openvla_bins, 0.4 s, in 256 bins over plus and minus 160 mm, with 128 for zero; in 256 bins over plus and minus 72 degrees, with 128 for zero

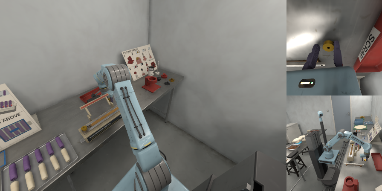R -287 26 829, 0 78 62, -88 -30 37, 40. Base. Camera 550, 0 -78 -62

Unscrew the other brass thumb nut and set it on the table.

126 90 98 128 128 128 140 128 128 128
